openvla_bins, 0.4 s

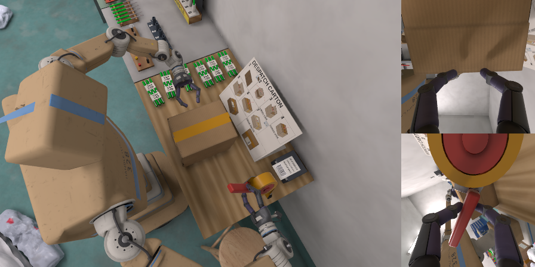R 182 222 899, -33 -71 62, -31 70 64, 17, tips 0 -16 145, 0 17 146. L -42 -145 1062, 38 91 -14, 92 -36 17, 43, tips 0 31 146, 0 -29 146. Base. Camera 1133, 4 -35 -94

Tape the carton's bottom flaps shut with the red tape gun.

134 138 164 110 147 91 3 128 128 128 128 128 128 125 140 155 128 128 128 90 128 128 128 128 128 128 128 128 128
